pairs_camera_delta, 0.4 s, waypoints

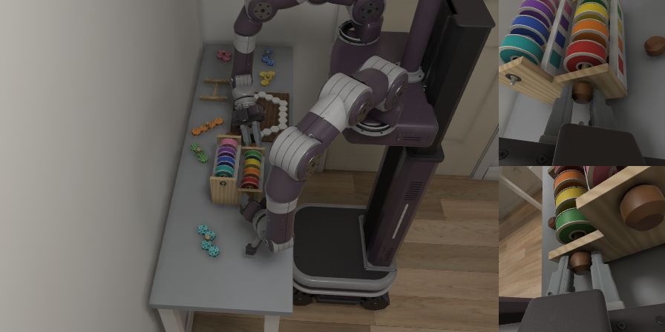R 14 -64 1460, 19 97 -14, -90 23 36, 24. L -1 101 1314, -32 -33 89, 76 47 45, 24. Base. Camera 1106, 0 -66 -75

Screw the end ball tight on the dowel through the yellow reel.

R: position x=-1 y=+1 z=-1 rotation rx=-2.4 ry=+21.6 rz=-18.9 grip=-5 | L: position x=+0 y=-1 z=+2 rotation rx=+3.3 ry=-28.0 rz=+24.0 grip=-5 | base forward=+0 left=+0 turn_left=+0.0
